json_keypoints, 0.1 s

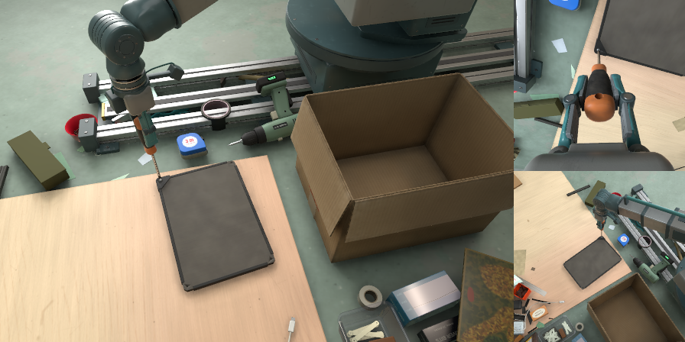R 611 289 190, 0 0 -100, -42 91 0, 31. Base. Camera 513 907 785, -14 -61 -78, -98 22 1
{"arm": {"points": [611.6, 288.9, 310.1, 621.8, 266.3, 190.0, 600.6, 312.1, 190.2]}, "base": [0.0, 0.0, 0.000]}

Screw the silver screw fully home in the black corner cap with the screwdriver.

{"arm": {"points": [610.4, 288.3, 310.1, 629.0, 276.5, 190.0, 590.9, 300.3, 190.2]}, "base": [-0.2, 0.0, 0.000]}
